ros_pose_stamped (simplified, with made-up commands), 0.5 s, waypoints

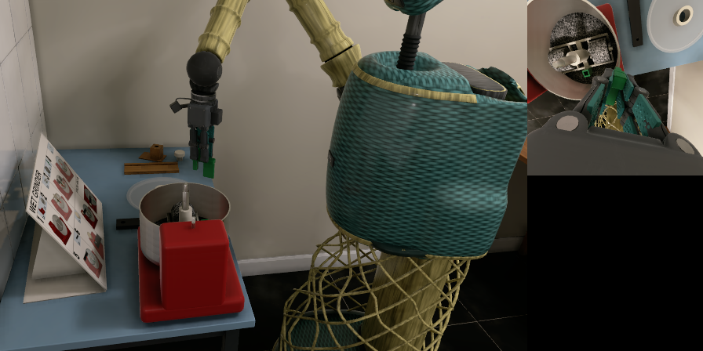R 561 -10 299, 0 0 -100, -37 -93 0, 18. Base. Camera 563 1140 861, -14 -87 -47, -99 10 9
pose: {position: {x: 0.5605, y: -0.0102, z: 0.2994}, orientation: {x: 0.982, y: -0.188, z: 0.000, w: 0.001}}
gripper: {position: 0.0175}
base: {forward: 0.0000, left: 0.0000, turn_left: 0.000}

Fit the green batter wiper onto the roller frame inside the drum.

pose: {position: {x: 0.5297, y: 0.0789, z: 0.2831}, orientation: {x: 0.998, y: 0.055, z: -0.003, w: -0.004}}
gripper: {position: 0.0000}
base: {forward: 0.0000, left: 0.0000, turn_left: -0.001}
